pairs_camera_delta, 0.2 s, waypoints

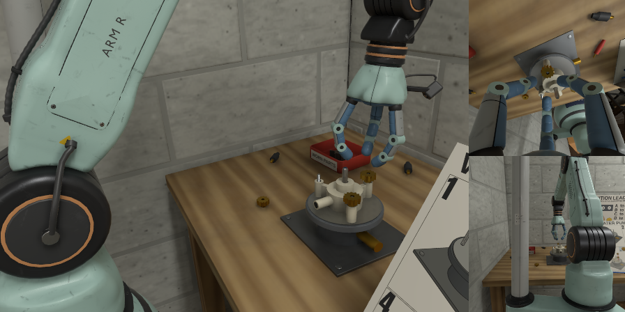R 223 -5 619, -7 93 36, -49 28 -82, 38, tips 0 -27 146, 24 14 147, -23 13 146. Base. Camera 421, -9 -90 -42

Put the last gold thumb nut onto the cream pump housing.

position x=-28 y=-16 z=+5 rotation rx=+1.9 ry=-21.1 rz=-9.7 grip=+1 thumb thumb_x=+0 thumb_y=-1 thumb_z=+0 index index_x=+0 index_y=+0 index_z=+0 middle middle_x=+0 middle_y=+1 middle_z=+0 | base forward=+0 left=+0 turn_left=+0.0
